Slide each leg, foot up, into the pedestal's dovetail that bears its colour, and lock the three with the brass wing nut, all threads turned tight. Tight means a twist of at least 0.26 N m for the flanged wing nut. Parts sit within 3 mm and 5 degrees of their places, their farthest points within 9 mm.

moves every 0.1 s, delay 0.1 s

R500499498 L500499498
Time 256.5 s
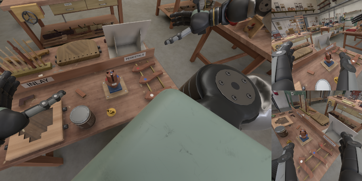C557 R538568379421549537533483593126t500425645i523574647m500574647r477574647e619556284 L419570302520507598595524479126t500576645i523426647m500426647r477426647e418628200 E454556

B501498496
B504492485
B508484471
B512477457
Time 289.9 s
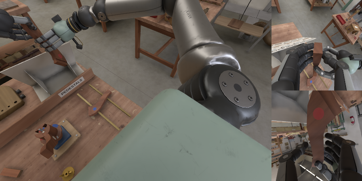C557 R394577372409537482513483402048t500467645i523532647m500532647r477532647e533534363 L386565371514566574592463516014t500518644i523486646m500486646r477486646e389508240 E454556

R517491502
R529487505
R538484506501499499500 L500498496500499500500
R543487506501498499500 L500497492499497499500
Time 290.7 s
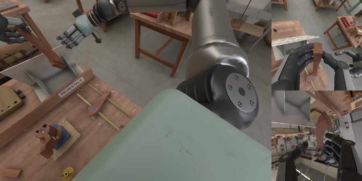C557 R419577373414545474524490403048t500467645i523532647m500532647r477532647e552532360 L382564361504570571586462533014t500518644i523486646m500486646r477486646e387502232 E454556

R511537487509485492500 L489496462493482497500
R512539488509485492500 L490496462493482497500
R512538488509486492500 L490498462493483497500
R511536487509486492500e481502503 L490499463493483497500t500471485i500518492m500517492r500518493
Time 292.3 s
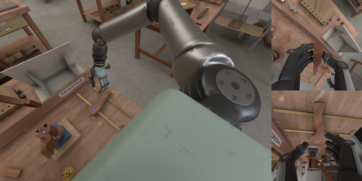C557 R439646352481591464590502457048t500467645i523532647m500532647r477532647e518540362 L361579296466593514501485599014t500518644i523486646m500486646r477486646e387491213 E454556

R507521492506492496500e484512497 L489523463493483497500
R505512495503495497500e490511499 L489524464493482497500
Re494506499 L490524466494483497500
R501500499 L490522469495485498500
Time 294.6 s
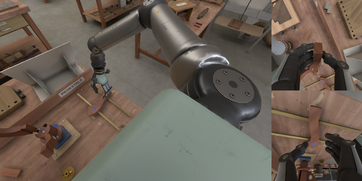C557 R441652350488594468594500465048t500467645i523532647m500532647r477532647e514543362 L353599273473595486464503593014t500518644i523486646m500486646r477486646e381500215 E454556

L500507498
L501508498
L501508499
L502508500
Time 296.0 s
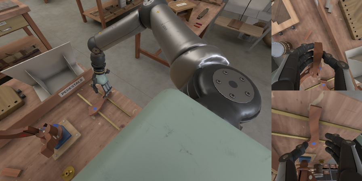C557 R441652350489594468594500465048t500467645i523532647m500532647r477532647e514544362 L352603273473595486464503593014t500518644i523486646m500486646r477486646e380502216 E454556

L505496501
L504497501
Lr500519491
hold
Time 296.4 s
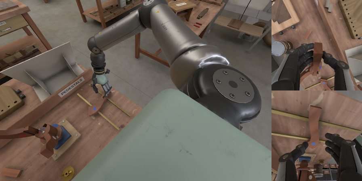C557 R441652350488594468594500465048t500467645i523532647m500532647r477532647e514543362 L353601273473595486464503593014t500518644i523486646m500486646r477486646e381501216 E454556

hold
R499497497500501500500t500503501i500496500m500496500r500496500
R496494493499503500500t500507501i500493500m500492500r500493500
R489487484498506500500t500510500i500490500m500490500r500490500
R482481476496509500500t500511500i500495500m500494500r500494500
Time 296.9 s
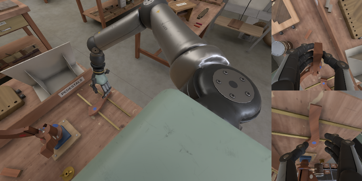C557 R440650348488594467593499462039t500470645i523527647m500527647r477527647e514543362 L353602273473595486464503593014t500518644i523486646m500486646r477486646e381501216 E454556

R476475469494512500500t500506500i500494500m500494500r500494500
R475473466493513499500t500501500i500499500m500499500r500499500
R473472465493513499500t500507498i500495499m500495499r500495499
R473472465493513500500t500502500i500498500m500498500r500498500e489497497
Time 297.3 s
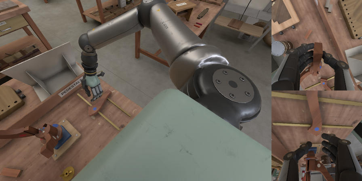C557 R429640335482591462584494447027t500477645i523522647m500521647r477522647e511543361 L353602273473595486464503593014t500518644i523486646m500486646r477486646e381501216 E454556

R473472465493514500500t500505498i500497499m500497499r500497499
R474472465493514500500t500510497i500495499m500495499r500495499
R475473466493513500500t500499500i500499500m500499500r500499500
R474472465493513500500i500501501m500501501r500501501 L501499499
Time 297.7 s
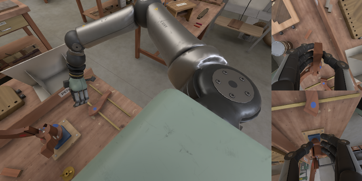C557 R418629322475587458573489433018t500483644i523518646m500518646r477518646e508542360 L353602273473595486464503593014t500518644i523486646m500486646r477486646e381501216 E454556

R474473466493513499500t500495502
R473472465493514499500
R473472465494514500500m500501500e481499492
R475472466494513500500e480497490
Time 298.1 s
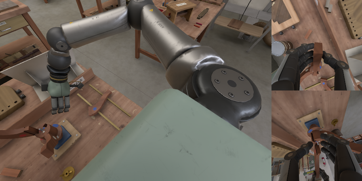C557 R404616305466582455556479420021t500480645i523519647m500519647r477519647e499542357 L353602273473595486464503593014t500518644i523486646m500486646r477486646e381501216 E454556

R474473465493513500500e480498491
R474477465493513500500
R476489469495510500500
R478501473496508500500
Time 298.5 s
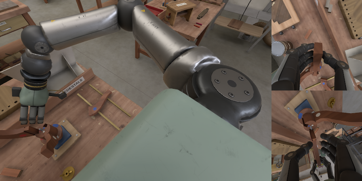C557 R393606292458579454541472413022t500480645i523519647m500519647r477519647e492541353 L353602273473595486464503593014t500518644i523486646m500486646r477486646e381501216 E454556

R483512479
R489517486
R494514492
R498507496
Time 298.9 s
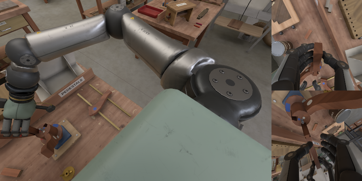C557 R384611282456577455535468412022t500480645i523519647m500519647r477519647e483547348 L353602273473595486465503593014t500518644i523486646m500486646r477486646e381501216 E454556

R500502498500500501500
hold
hold
hold
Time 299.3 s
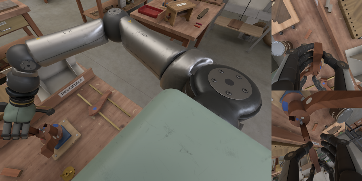C557 R383612281455577455535469412022t500480645i523519647m500519647r477519647e482547347 L353602273473595486465503593014t500518644i523486646m500486646r477486646e381501216 E454556

R502499500 Lt500472487i500518492m500516493r500520490
hold
R503499501
hold
hold
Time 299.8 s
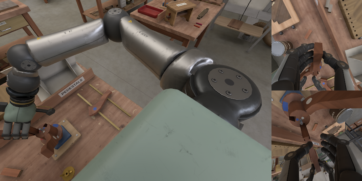C557 R384612282455577455535469412022t500480645i523519647m500519647r477519647e483547348 L353602273473595486465503593015t500519645i523486646m500486646r477487646e381501216 E454556

R502499500
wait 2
R500502501
R499505501
R500508502499501500500
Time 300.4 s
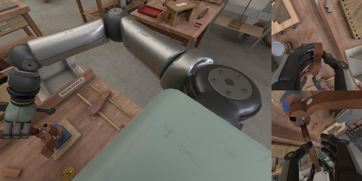C557 R383613282455577455535469412022t500480645i523519647m500519647r477519647e482548348 L353602273473595486465503593015t500519645i523486646m500486646r477487646e381501216 E454556

R502510502
R504509503
R506510503
R506512502t500497501 L501501499
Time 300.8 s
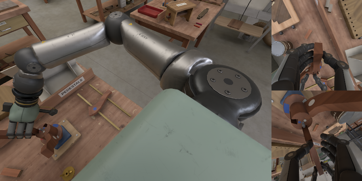C557 R383616283454576454535468412019t500482644i523519647m500519647r477519647e484551348 L353602273473595486465503593015t500519645i523487646m500486646r477487646e381501216 E454556

R505514500 L500504499
R503516499t500494502 L499506499
R503516500 L499508500
R503514499t500492503 L499506500
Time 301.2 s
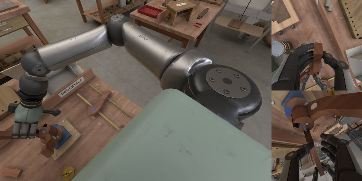C557 R383620283453576454535468412017t500484643i523519647m500519647r477519647e484553348 L353605273473595486465503594015t500519645i523487645m500486646r477487646e379503217 E454556

R503511499t500491503e497503498 L499502499
Rt500490504e497500498
Rt500489504 L500498499
Rt500488504
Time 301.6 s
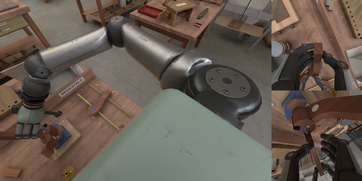C557 R384622283454576454535468412018t500483644i523519647m500519647r477519647e483553348 L353607273473595486465503594015t500519645i523487645m500486646r477487646e379504217 E454556

hold
Rt500488504
Rt500487504 L499500499
R502508500t500486504 L499502499
R502510500t500486503
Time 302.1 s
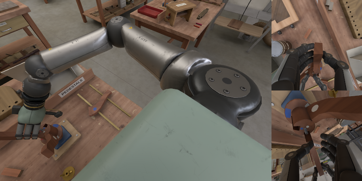C557 R384623283454576454535468412020t500482645i523519647m500519647r477519647e483554348 L353608274473595486465503594015t500519645i523487645m500487646r477487646e378505217 E454556

R502511501 L500501500
R502514501t500486503 L500504500
R502518501t500486503 L500507499
R501518501t500485503 L499508499
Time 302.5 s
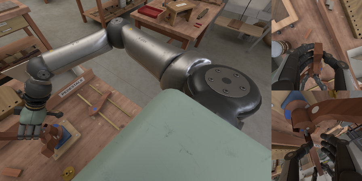C557 R384625283454576454535468412020t500481644i523519647m500519647r477519647e483556348 L353610274473595486465503594015t500519645i523487645m500487646r477487646e378506218 E454556

R502517501 L499507499
R502514501t500484504 L499504500
R502511501t500484504 L499501500
hold
